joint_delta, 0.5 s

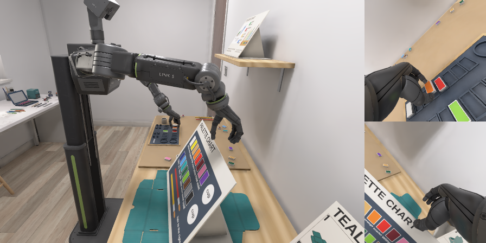R joints 103 56 -116 50 119 -58 -25, 609 -491 291, -16 1 -99, 97 21 -15, 47, tips 13 9 104, 18 69 105, 3 69 105, -11 69 102, -23 71 91. L joints 41 52 -83 116 10 -65 81, 434 169 49, 0 -1 -100, -100 1 0, 15, tips 13 -21 104, 13 -58 105, 6 -38 52, -9 -35 47, -18 -35 43. Torso joints 867. Base. Camera 478 -1075 563, 0 93 -36, 100 1 3

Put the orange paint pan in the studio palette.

R500500500500500500500499t500500500i500500500m500500500r500501500l500500500 L487499499489476506512485t501487496i501513497m500500500r500500500l500500500 B500500500
